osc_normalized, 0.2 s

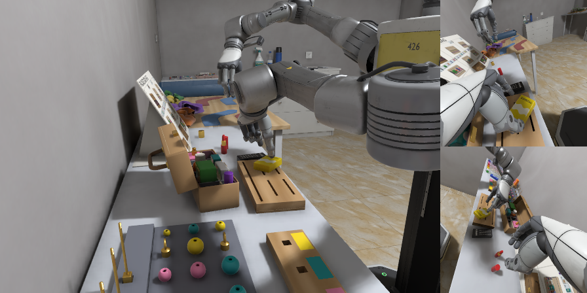R 504 -311 203, 0 0 -100, 50 86 0, 30, tips 15 27 134, 25 74 135, 7 74 135, -11 43 71. L 467 -41 90, -34 -11 -93, -15 99 -6, 40, tips 12 -12 134, 16 -90 135, 7 -47 80, -11 -43 72. Base. Camera 698 730 354, -13 -94 -31, -99 15 -3

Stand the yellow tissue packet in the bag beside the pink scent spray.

[0.000, 0.000, 0.000, 0.000, 0.000, 0.000, 0.42, 0.000, 0.000, 0.000, 0.000, 0.000, 0.000, 0.000, 0.000, 0.000, 0.000, 0.000, 0.000, 0.024, 0.007, -0.007, -0.033, 0.097, 0.293, 0.22, 0.000, 0.000, 0.000, 0.000, 0.000, 0.000, 0.000, 0.000, 0.000, 0.000, 0.000, 0.000, 0.000, 0.000, 0.000]
